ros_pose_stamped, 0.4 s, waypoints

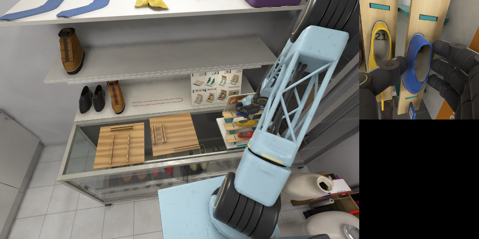R 616 -373 1105, 36 -5 -93, 93 9 36, 33, tips 0 -28 176, 30 26 178, 0 28 178, -30 26 178. Base. Head -12 53. Camera 13 188 1960, 59 -12 -80, -20 -98 0
pose: {position: {x: 0.6165, y: -0.3734, z: 1.1053}, orientation: {x: 0.666, y: 0.722, z: 0.105, w: 0.155}}
gripper: {position: 0.0330}
thumb: {thumb_x: 0.0000, thumb_y: -0.0284, thumb_z: 0.1758}
index: {index_x: 0.0303, index_y: 0.0259, index_z: 0.1777}
middle: {middle_x: 0.0000, middle_y: 0.0279, middle_z: 0.1782}
ring: {ring_x: -0.0303, ring_y: 0.0258, ring_z: 0.1777}
base: {forward: 0.0000, left: 0.0000, turn_left: 0.000}
head: {pan: -0.205, tilt: 0.930}

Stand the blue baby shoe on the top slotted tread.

pose: {position: {x: 0.6115, y: -0.3764, z: 1.1083}, orientation: {x: 0.670, y: 0.701, z: 0.152, w: 0.190}}
gripper: {position: 0.0339}
thumb: {thumb_x: 0.0000, thumb_y: -0.0289, thumb_z: 0.1757}
index: {index_x: 0.0303, index_y: 0.0267, index_z: 0.1777}
middle: {middle_x: 0.0000, middle_y: 0.0280, middle_z: 0.1782}
ring: {ring_x: -0.0303, ring_y: 0.0267, ring_z: 0.1777}
